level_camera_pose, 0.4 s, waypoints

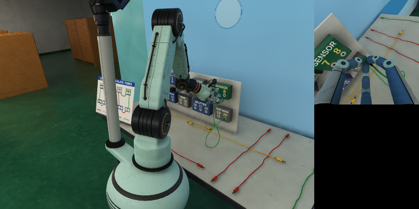R 310 476 1050, 81 57 13, -38 69 -61, 6, tips 0 -12 146, 10 3 145, -10 3 145. Base. Camera 738, -3 41 91, 100 7 0
R578619513581557513462569439006t500500500i500500500m500500500 B500500500

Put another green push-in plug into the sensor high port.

R578618523580554525476568431000i490499496m509500496
